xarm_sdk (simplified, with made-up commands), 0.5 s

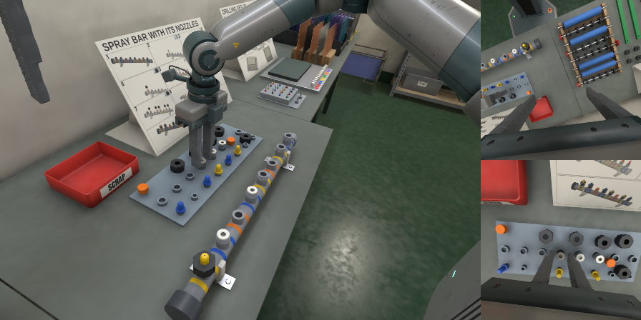R 630 -149 39, 0 0 -100, 12 -99 0, 34. L 594 221 319, 0 0 -100, 0 100 0, 128. Base. Camera 243 244 470, 45 -65 -61, -77 -63 10
right.set_servo_cartesian([630.1, -148.7, 38.7, 180.0, 0.1, 6.9])
right.set_gripper_position(224)
left.set_servo_cartesian([593.8, 221.3, 319.2, -180.0, -0.1, -180.0])
left.set_gripper_position(850)
base.move(0.0, 0.0, 0.0)

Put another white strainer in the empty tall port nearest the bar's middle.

right.set_servo_cartesian([630.1, -148.2, 37.4, 180.0, 0.1, 6.8])
right.set_gripper_position(0)
left.set_servo_cartesian([593.9, 221.4, 319.1, -180.0, -0.2, -180.0])
